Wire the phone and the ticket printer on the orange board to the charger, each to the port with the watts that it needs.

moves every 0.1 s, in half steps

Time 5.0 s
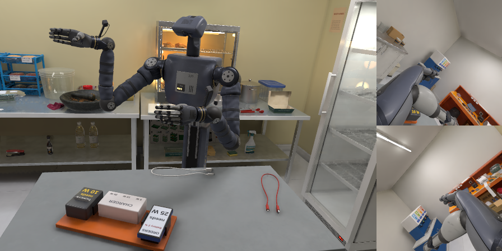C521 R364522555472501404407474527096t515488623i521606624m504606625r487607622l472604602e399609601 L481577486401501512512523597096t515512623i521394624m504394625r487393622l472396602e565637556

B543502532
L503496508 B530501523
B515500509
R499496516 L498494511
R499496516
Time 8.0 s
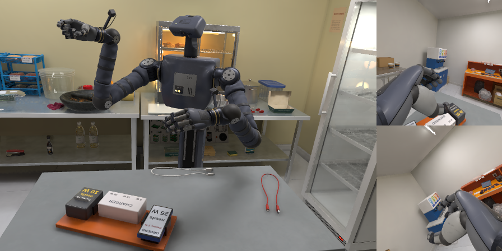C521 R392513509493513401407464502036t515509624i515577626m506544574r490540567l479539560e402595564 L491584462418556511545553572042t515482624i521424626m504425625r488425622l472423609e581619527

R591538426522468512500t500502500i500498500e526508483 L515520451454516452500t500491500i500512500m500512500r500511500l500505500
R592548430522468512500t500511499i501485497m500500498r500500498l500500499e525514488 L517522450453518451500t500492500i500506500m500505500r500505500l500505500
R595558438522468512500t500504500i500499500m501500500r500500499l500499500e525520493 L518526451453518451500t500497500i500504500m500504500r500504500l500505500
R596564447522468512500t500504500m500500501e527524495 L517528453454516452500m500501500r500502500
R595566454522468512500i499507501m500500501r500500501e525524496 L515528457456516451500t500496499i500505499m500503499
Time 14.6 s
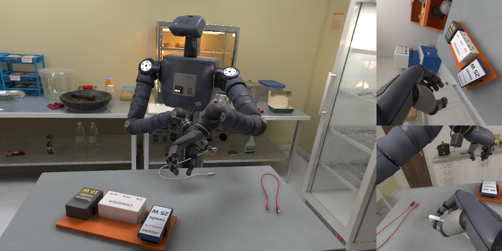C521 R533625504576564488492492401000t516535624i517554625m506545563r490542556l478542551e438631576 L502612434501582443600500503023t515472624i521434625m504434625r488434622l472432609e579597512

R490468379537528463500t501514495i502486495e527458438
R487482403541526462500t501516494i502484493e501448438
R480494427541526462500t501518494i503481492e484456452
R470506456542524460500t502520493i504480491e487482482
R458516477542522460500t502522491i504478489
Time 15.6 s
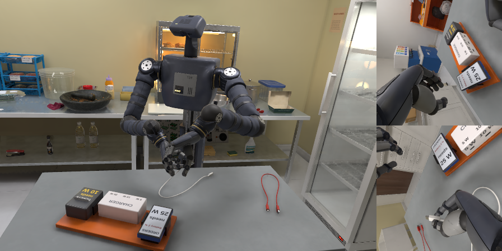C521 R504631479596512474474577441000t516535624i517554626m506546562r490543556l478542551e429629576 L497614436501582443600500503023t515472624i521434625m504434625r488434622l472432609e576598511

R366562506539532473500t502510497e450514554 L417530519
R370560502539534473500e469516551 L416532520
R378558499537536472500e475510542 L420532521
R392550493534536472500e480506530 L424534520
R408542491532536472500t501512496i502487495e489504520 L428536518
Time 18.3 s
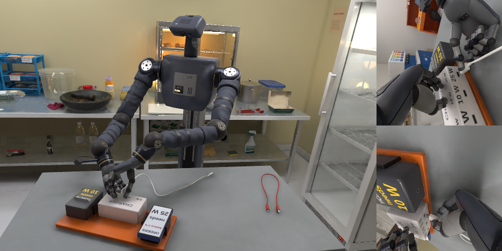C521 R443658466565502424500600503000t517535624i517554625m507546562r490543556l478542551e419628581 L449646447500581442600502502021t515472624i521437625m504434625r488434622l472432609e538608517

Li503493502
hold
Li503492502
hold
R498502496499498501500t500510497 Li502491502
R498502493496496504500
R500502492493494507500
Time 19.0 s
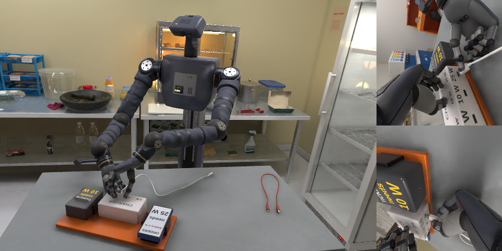C521 R443658465567502426498600501000t517535624i517554625m507546562r490543556l478542551e419628581 L449646447500581442600502502022t515472624i521436625m504434625r488434622l472432609e538608517

R497504492493494510500 Li503490502
R496504493496496507500
R496502493
R497502492 Li503490502
R497502494500500500500 Li502489502
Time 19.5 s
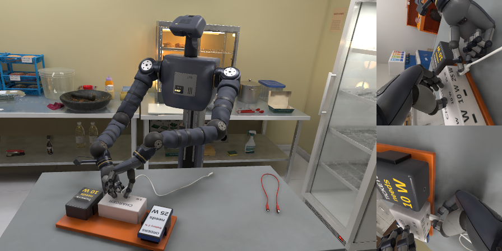C521 R443658464569503428493600498000t516535624i517554625m507546562r490543556l478542551e419627579 L449646447500581442600502502022t515472624i521436625m504434625r488434622l472432609e538608517

Rt501511497i502488496 L500522500
Rt501513496i502486495
Rt501510497i501489496
Rt501511497i502488496 Li503488502
R498502490508500497500t501512496i502487495
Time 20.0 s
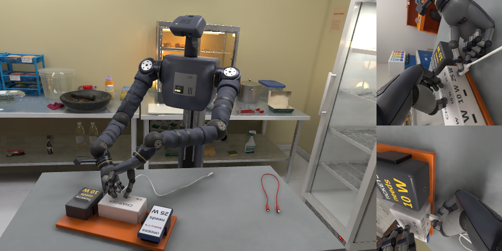C521 R443658464569503428494600499000t516535624i516554626m507546562r490543556l478542551e419627579 L449646447500581442600502502022t515472624i521436625m504434625r488434622l472432609e538608517

R497500486517500497500t502514496i503485494
R497498486513500498500t502516494i503482492
Rt504519493i504480491 Li503488502
R495500490501500499500t505521492i504477489
Rt505524490i504474487 Li503487502
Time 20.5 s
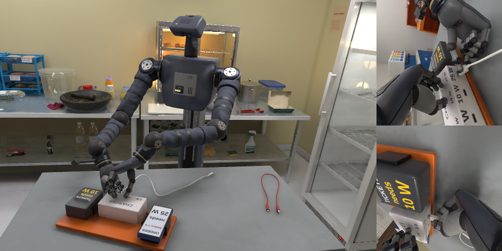C521 R443658463569508428495600506000t515536624i516554626m507546562r490543556l478542551e419624576 L449646447500581442600502502022t515472624i521435625m504434625r488434622l472432609e538608517

R497502492t506526489i506472486
hold
R497502489504502498500
R494500483514502497500
R492498479518500495500
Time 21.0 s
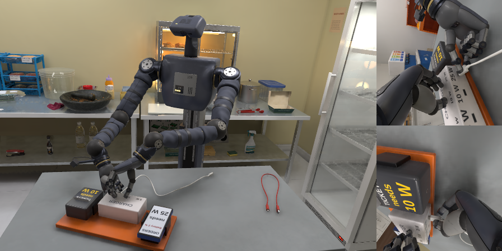C521 R442658463569512429497599513000t513537624i516554626m507546562r490543556l478542551e419623574 L449646447500581442600502502023t515472624i521434625m504434625r488434622l472432609e538608517

hold
L499522499
Rt510525489i506471485
hold
R497498483504502498500
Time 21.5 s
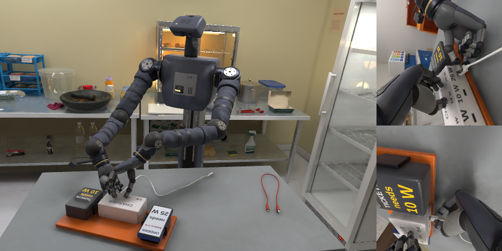C521 R442658462570513430498599516000t513538623i516555626m507546562r490543556l478542551e419621571 L449646447500581442600502502023t515472624i521434625m504434625r488434622l472432609e538608517

R495496476513502495500
R493494472515502495500
R495496476510500498500t505525489
hold
hold
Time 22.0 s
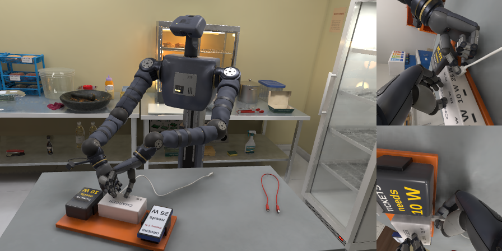C521 R442658461570518431500597525000t510539623i516555626m507546562r490543556l478542551e420616566 L449646447500581442600502502023t515472624i521433625m504434625r488434622l472432609e538608517

Li503490502
R498498487
R498500493
R500500497
R501500501
R500502503
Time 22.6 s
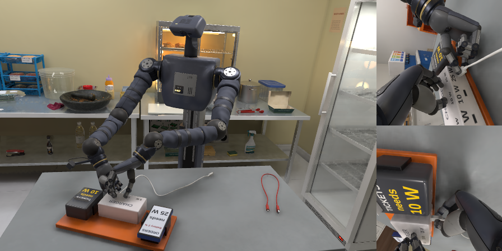C521 R442657461570518431500597524000t512538623i516555626m507546562r490543556l478542551e419618568 L449646447500581442600502502022t515472624i521435625m504434625r488434622l472432609e538608517

hold
R500502500
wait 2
R499502499t504515494i503482492 L501520499t500502501i503485502m500497500r500497500l500497500
R498502496t501503499i501497499 L501518499
Rt500499500i500501500 L501514499t500502500i502485501m500498500r500498500l500498500
R497502497t500497500i500502500 L501512499i502485501
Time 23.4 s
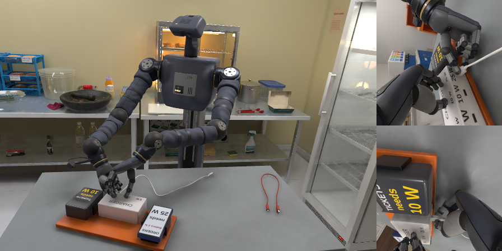C521 R442657461570517431500597524000t512537623i516557626m507546562r490543556l478542551e419618568 L449646447500582442600501502028t515474625i522431626m504432625r488431622l472429609e538607517

R488500508t501496500i500502499 L501504499
R477496519t501494500i499507499m500500502r500499501l500499501 L506492497
R464486532500498503500t502495501i499508499m500497504r500499502l500500503 L508474497i501494501
R458470540502494507500t502497501i499505500m500499504r500498506l501498505e456498533 L511458497i499503500
R463438534505484518500i500501500m500499507r500499504l500499503 L513452498i498510499
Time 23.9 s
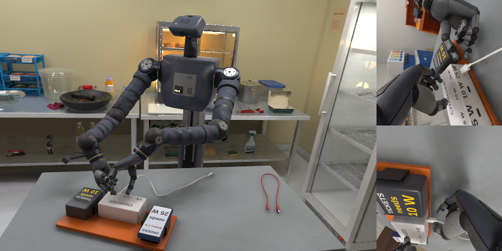C521 R435654467570520432497597525009t513530624i515565625m507544566r490542559l478541554e413619574 L451641446501582443600500502033t515475624i523421627m504432625r488431622l472429609e540606516

R475410524507476528500t501499501i500499500m500500505r500499506l501498504 L513454498i498510499
R484408515508474529500m500500503r500499505 L513460495
R486422509507476525500t501500500i500499500m500500502r500499503l501499503 L511468497i500503500
R490440505505482518500m500500502r500500502 L507478498
R493460504505488513500m500500502 L504484498
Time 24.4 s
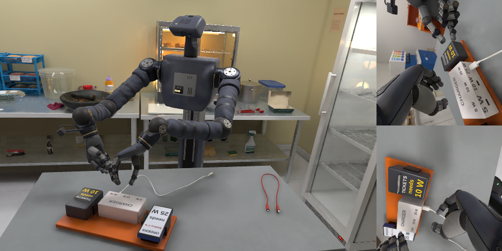C521 R430633472576540449469591527009t515530624i515565625m507543572r490540565l479539559e405607569 L453631446501582443600500502028t515475624i521432626m504432625r488431622l472429609e543603513

R497480503502494507500m499500502
Rm499500502
hold
Rm500500501
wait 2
R501500501
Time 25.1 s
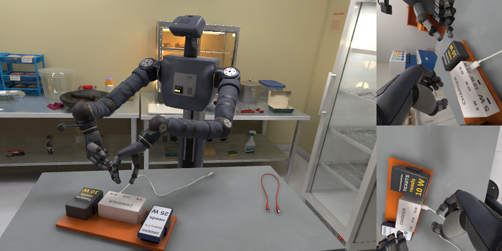C521 R429631473576543451466590526009t515530624i515565626m506543574r490540566l479539559e404605568 L454630446501582443600500502028t515475624i521432626m504432625r488431622l472429609e543603513

R503498503
hold
hold
hold
R510504507493490502500t500491500i499508500 L522500491
R524508512483476503500t500487500i499511500 L550500478
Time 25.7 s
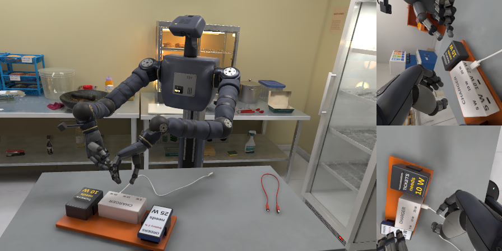C521 R430631473577542452465591523012t515528624i515566626m506543574r490540566l479539559e404606569 L455630445501582443600500502028t515475624i521432626m504432625r488431622l472429609e544603513

R546510518470464505500i500510500 L582498464
R563512523462454506500t500495500 L603498454
R579514530461448507500 L607506452
R588514535459446506500e504532531 L597518457
R596516538459446506500 L572532466
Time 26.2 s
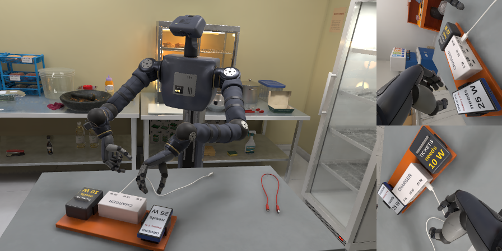C521 R449634481591535476460588476027t515518624i515576626m506543574r490540566l479539559e404615577 L481632434501582443600500502028t515475624i521432626m504432625r488431622l472429609e562604512

R602516540458446507500 L549544477
R608516543458446507500 L524544489
R612516544459446506500 L510532495
R615516547459446506500 L503516500
R615516547458446507500
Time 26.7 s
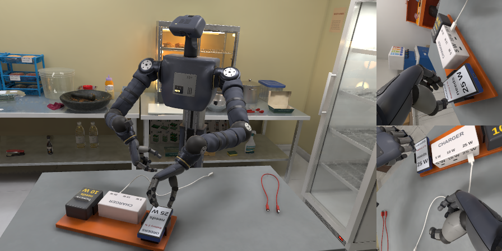C521 R479639495592539510480566428027t515517624i515576626m506543574r490540566l479539559e411623582 L488641430501582443600500502028t515475624i521432626m504432625r488431622l472429609e565606514

R613518545458446507500 L500500500
R612520544459446506500
R608522543459448506500
R603522541459448506500
R595522539458446507500
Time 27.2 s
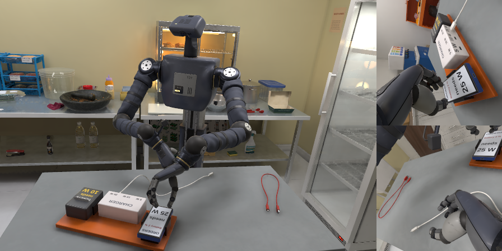C521 R509645508576553536521532408027t515517624i515576626m506543574r490540566l479539559e422628579 L488641430501582443600500502028t515475624i521432626m504432625r488431622l472429609e565606514

R586524536458448507500
R573524530462452506500
R559524525466456504500
R546526521472464504500
R537528518479474505500
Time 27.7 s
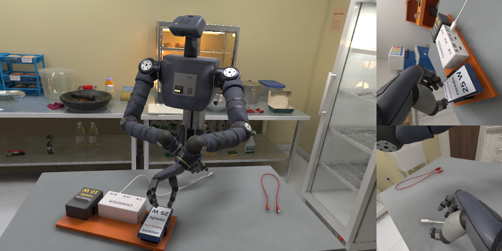C521 R527653516555571544559504420027t515517624i515576626m506543574r490540566l479539559e433628573 L488641430501582443600500502028t515475624i521432626m504432625r488431622l472429609e565606514

R526528513487486502500
R514524508494494500500
R506514505
R501504501
hold
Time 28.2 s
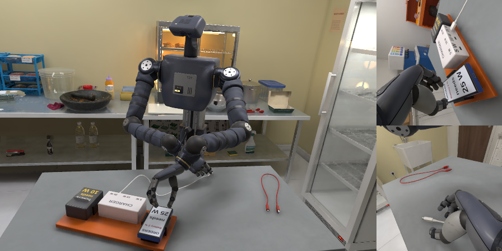C521 R531658518551574544565500424027t515517624i515576626m506543574r490540566l479539559e436629573 L488641430501582443600500502028t515475624i521432626m504432625r488431622l472429609e565606514

hold
R516508506500492500500t500505500i500495500
R530516512500486500500
R530524512500488500500t500505500i500495500
R522528509500492500500t500504500i500494500
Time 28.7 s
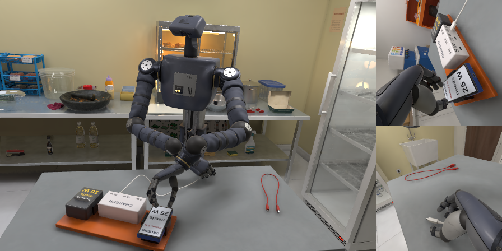C521 R536662520547574548571500429019t515523624i515571626m506543574r490540566l479539559e440629572 L488641430501582443600500502028t515475624i521432626m504432625r488431622l472429609e565606514

R512526508t500504500i500494500
R504520507t500504500i500494500
R502510504t500504500i500494500
Rt500504500i500494500
Rt499504500i500494500
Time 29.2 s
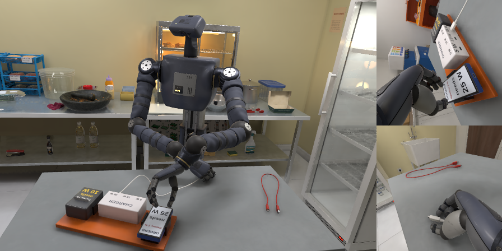C521 R538665522547574548572500430009t516528624i516562626m506543574r490540566l479539559e443630572 L488641430501582443600500502028t515475624i521432626m504432625r488431622l472429609e565606514

Rt499504500i500493500
Rt499504500i501493500
Rt499505500i501493500
Rt499505500i501494499
Rt499503500i500496499
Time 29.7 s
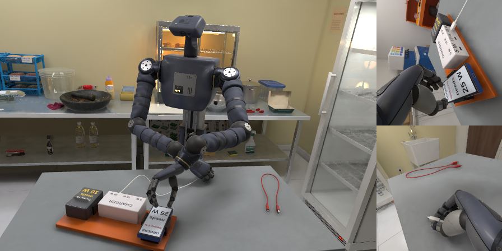C521 R538665522547574548572500430001t516533625i516554626m506543574r490540566l479539559e443630573 L488641430501582443600500502028t515475624i521432626m504432625r488431622l472429609e565606514

Rt499507498i501491497m500500499r500500499
Rt500514495i503485494m500500497r500500497l500501498
Rt501520492i504480491l501500497
R500502500m500500497r500500497l501500497
Rt500517494i502484493m500500497r500500497l501500498
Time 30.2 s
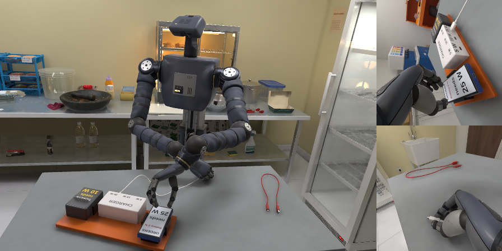C521 R538666522547574548571500430000t517534624i516552625m506543571r490540562l479539556e443630573 L488641430501582443600500502028t515475624i521432626m504432625r488431622l472429609e565606514

Rt500514496i503486495m500500497r500500497l500500498
R500496500t500517494i503483493m500500497r500500497l500500498
R499474499t500519493i503480491m500500497r500500497l500500498e488490489
R497444494t501516495i501482493m500500497l500501498
R487416485500502500500t501510497i500488495m500500497r500501498l500501498
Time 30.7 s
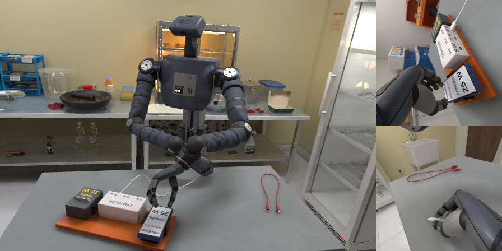C521 R537657521547574548571500430000t514534624i516552626m506543566r490540558l479540553e440628571 L488641430501582443600500502028t515475624i521432626m504432625r488431622l472429609e565606514

R476404475504504498500t502509498i502489497
R468418467515514492500m500501498r499501498l500501499
R460442463525526485500r499501499
R460466463529532483500t502513497i502488496m500501499l500501499
R463480466531534485500t502510497i502490496r500502499
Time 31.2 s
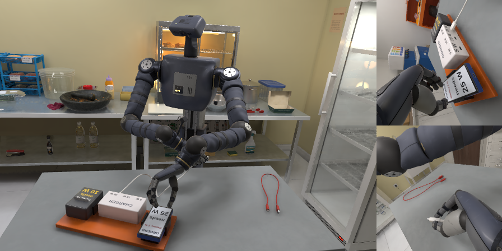C521 R528640511564559549556508417000t514533625i517552626m506545563r490542557l478541551e434625568 L488641430501582443600500502028t515475624i521432626m504432625r488431622l472429609e565606514

R465490467532534483500t502511497i502489496
R466494469530534482500
R466500466530534482500
R463504466532532483500
R463506466531532485500
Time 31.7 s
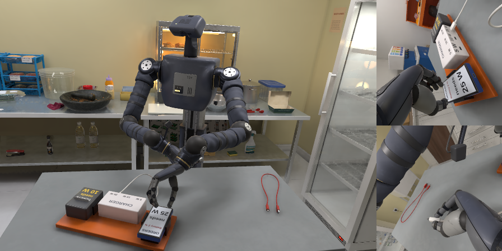C521 R519638501586534539530528409000t514533625i517552626m506545563r490543556l478541551e431628574 L488641430501582443600500502028t515475624i521432626m504432625r488431622l472429609e565606514

R465508465529534483500
R465510465529534483500
R465512465532534483500
R466514466532534483500
R468516467529534483500
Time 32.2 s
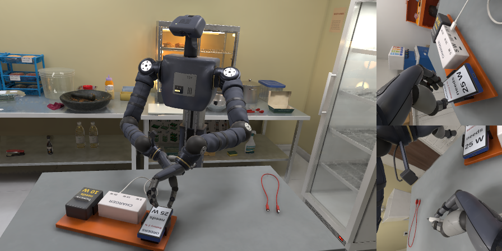C521 R510641491598511515507552415000t514533625i517552626m506545563r490543556l478541551e431631579 L488641430501582443600500502028t515475624i521432626m504432625r488431622l472429609e565606514

R469518466529534483500
R470516467532534483500
R472518468532534483500
R473518470529534483500e503506506
R476518470529534483500
